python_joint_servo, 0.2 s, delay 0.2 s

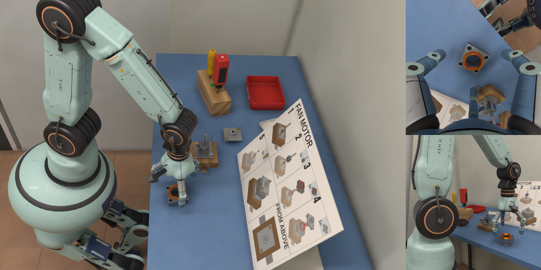R joints 11 -7 137 4 40 -125, 266 -52 69, -1 1 -100, -35 94 1, 112, tips 0 -64 146, 56 32 147, -55 32 147. Torso joints 198. Base. Camera 356 -683 998, -3 67 -74, 99 12 7
arm.servo_j([0.196, -0.114, 2.391, 0.070, 0.698, -2.174])
arm.gripper.move(0.112)
arm.move_thumb(0.000, -0.064, 0.146)
arm.move_index(0.056, 0.032, 0.147)
arm.move_middle(-0.055, 0.032, 0.147)
torso.move(0.198)
base.move(0.000, 0.000, 0.000)

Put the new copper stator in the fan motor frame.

arm.servo_j([0.191, -0.092, 2.400, 0.056, 0.660, -2.160])
arm.move_middle(-0.055, 0.032, 0.146)
